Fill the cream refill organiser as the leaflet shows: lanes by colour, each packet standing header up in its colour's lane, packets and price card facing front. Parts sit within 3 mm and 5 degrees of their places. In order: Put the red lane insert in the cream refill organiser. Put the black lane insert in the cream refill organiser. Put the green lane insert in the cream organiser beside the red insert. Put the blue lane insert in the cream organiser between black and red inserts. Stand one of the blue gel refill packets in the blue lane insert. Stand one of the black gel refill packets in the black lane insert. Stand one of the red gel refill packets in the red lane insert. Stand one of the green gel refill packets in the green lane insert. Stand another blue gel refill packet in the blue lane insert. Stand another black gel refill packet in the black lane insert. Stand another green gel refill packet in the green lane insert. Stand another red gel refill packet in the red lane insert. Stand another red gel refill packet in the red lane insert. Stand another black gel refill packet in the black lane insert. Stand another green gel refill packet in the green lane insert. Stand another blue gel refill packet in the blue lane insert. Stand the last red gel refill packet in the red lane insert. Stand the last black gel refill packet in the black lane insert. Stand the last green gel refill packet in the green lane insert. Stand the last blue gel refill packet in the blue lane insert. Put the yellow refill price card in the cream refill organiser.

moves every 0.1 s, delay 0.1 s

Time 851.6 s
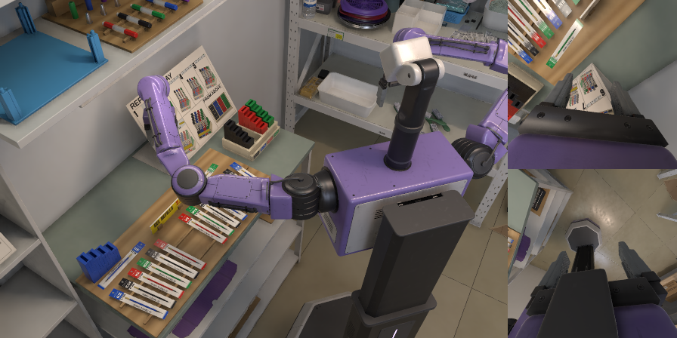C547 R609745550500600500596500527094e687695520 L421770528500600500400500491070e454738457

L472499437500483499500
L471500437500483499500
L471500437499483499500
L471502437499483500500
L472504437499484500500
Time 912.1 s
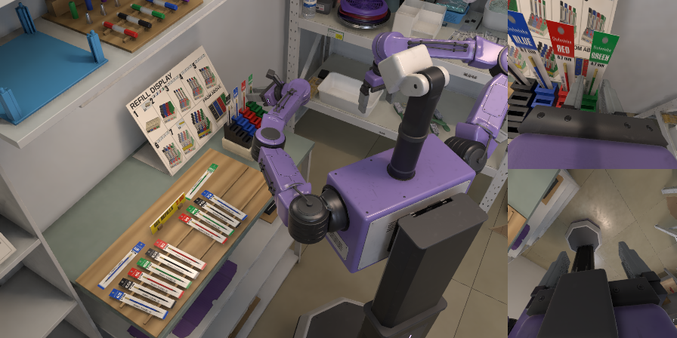C547 R593745545500600500590500543094e675695529 L493777602424542550555500584032e506741497

L509501473495500493500
L503505463492500488500e462492482
L494509451488501482500
L486512443485501478500
L481513438483501476500
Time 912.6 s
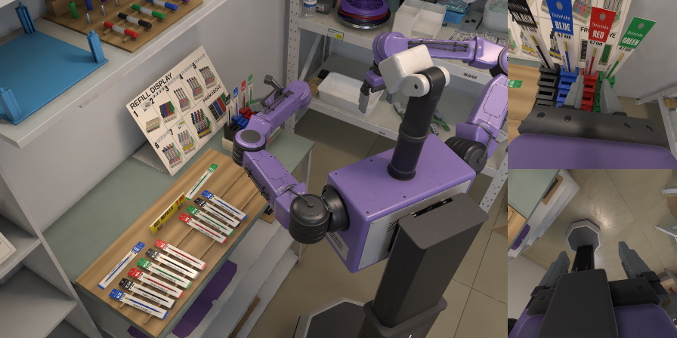C547 R593745545500600500590500543094e675695529 L495779586434560545556500583032e492737490

L480514436482501474500
L481514435481501474500
L481514435481501474500
L481516435481501474500
L481518434482501474500
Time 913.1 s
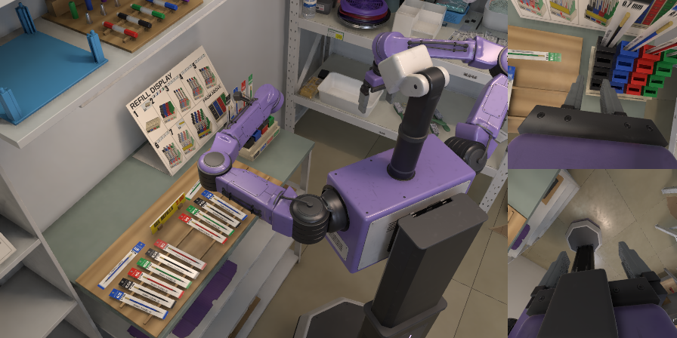C547 R593745545500600500590500543094e675695529 L485785556465591524558500581032e470737469

L481520434482501475500
L481522433481501476500
L481522434481501476500
L481522434482501476500
L482522436483501476500
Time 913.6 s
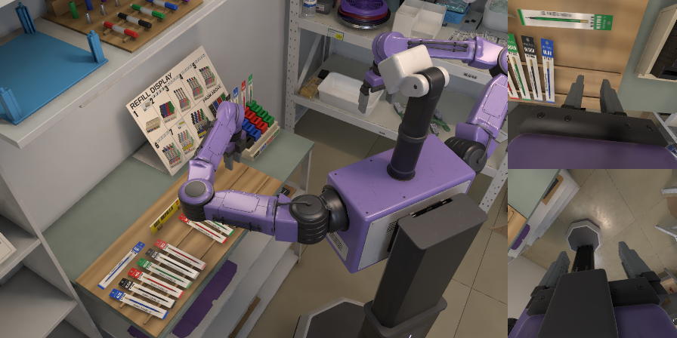C547 R593745545500600500590500543094e675695529 L476795525503600497560501580032e459741447

L483523440484501478500
L486522451486501482500
L489520463489501487500
L494515478493501492500
L497511489497500496500e500506497
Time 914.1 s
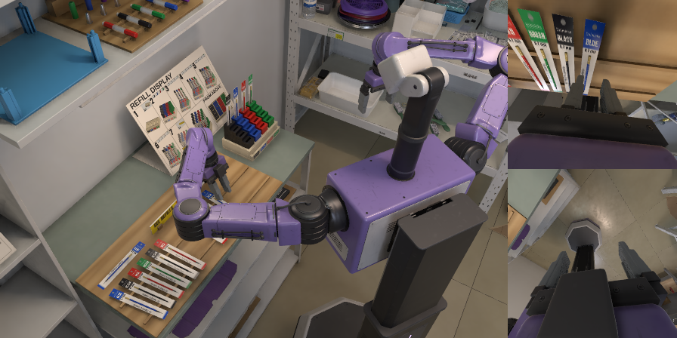C547 R592745544500600500590500543094e675695529 L470805502531592476561500579032e457743433

L499507496e500505500
Le500503500
L500501500500500500500
hold
hold
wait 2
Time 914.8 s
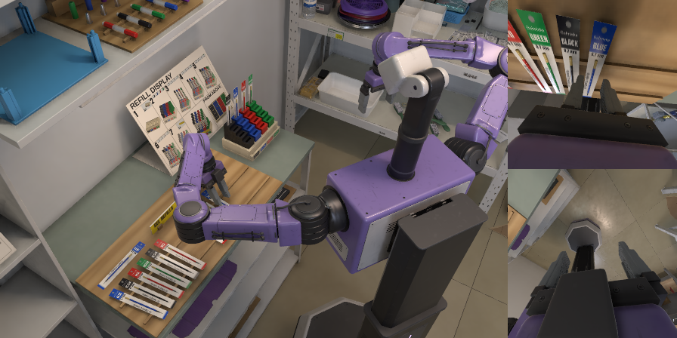C547 R593745545500600500590500543094e675695529 L469807500533591474561500579032e457744432

hold
L500502500
L500505500
L500508500
L500509500
L500509500
L500507500
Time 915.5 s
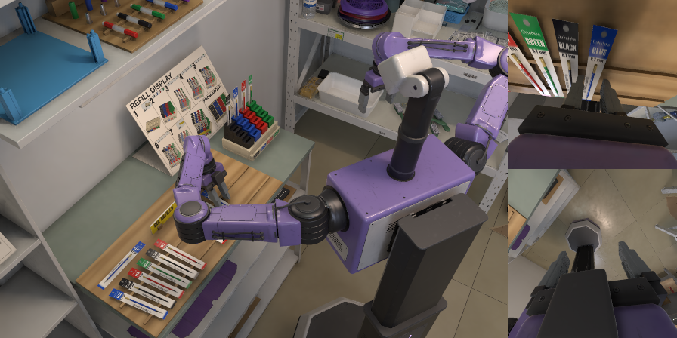C547 R593745545500600500590500543094e675695529 L469810500533591474561500579032e457745432

L500505500
L500503500
hold
hold
L500500500500500500483
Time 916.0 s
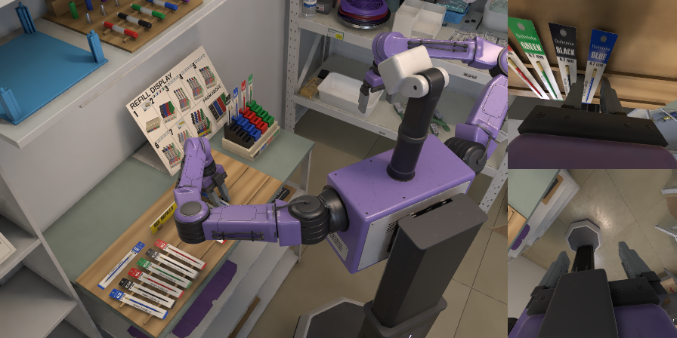C547 R593745545500600500590500543094e675695529 L469812500533591474561500579032e458746433

hold
hold
hold
L500499500
L500496500
L500491500
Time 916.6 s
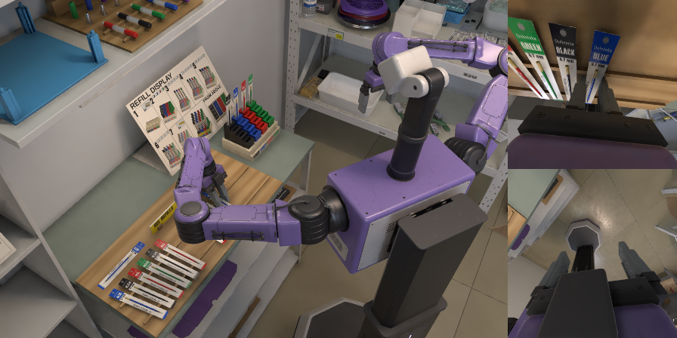C547 R593745545500600500590500543094e675695529 L469812500533591474561500579024e458746433

L500487500
L500484500
L501485500
L501488500
L500493500
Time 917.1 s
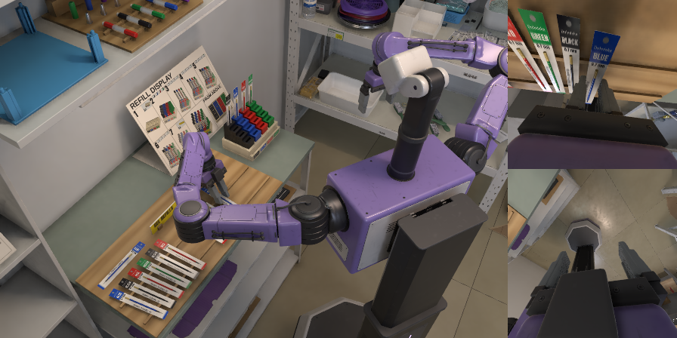C547 R593745545500600500590500543094e675695529 L469806500533591474561500579024e457744432

L500497500
hold
hold
L502496505502500502500
L504491512504500506500
L507482524508499511500
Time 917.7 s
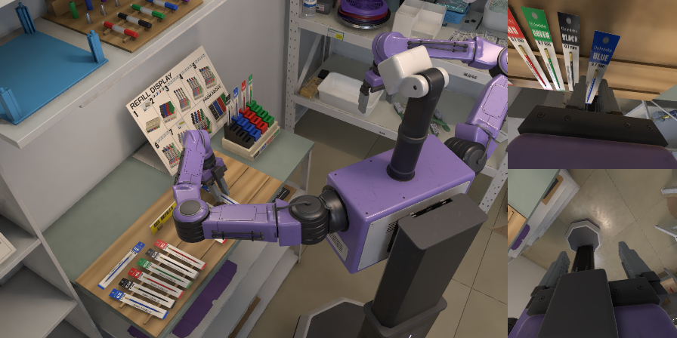C547 R592745545500600500590500543094e675695529 L470804501532591475561500579024e457743432

L509475534511499516500
Re500500501 L512467545515499520500e501494517
L514462551518499523500
L516459555519499525500
L516458555519498526500
